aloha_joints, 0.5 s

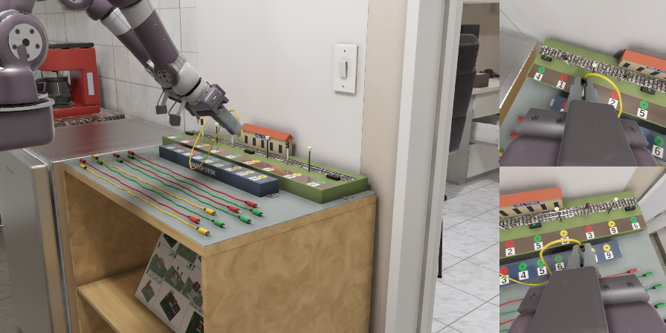R joints -17 18 67 60 -101 23 112, 589 -115 146, 68 -19 -71, -9 -98 18, 9. L joints -10 32 58 48 -90 23 99, 655 174 143, 67 27 -69, 21 -96 -18, 9. Torso joints 813. Base. Camera -167 -1174 408, 58 77 -27, 80 -61 -1
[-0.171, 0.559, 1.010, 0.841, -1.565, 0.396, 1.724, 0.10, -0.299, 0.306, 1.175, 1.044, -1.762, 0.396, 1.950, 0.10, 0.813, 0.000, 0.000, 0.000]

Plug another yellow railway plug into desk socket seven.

[-0.169, 0.721, 1.185, 0.491, -1.696, 0.363, 2.037, 0.00, -0.310, 0.425, 1.392, 0.709, -1.885, 0.366, 2.268, 0.00, 0.813, 0.000, 0.000, 0.000]
